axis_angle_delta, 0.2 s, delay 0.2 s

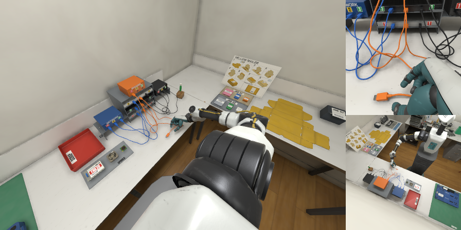R 355 -445 55, 13 62 -77, 98 -20 0, 18, tips 15 24 124, 15 70 125, 6 43 74, -10 40 66, -22 39 59. Base. Head -50 48. Camera 40 -67 748, 43 -51 -75, -77 -64 0

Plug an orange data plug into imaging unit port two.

position: -0.1 0.2 -0.5; rotation: -0.63 0.29 0.72 0.4; gripper: 1.8; thumb: 0.1 0.0 0.0; index: 0.0 0.0 0.0; middle: 0.0 0.0 0.0; little: 0.0 0.0 0.0
base: 0.0 0.0 0.0
head: 0.2 0.0
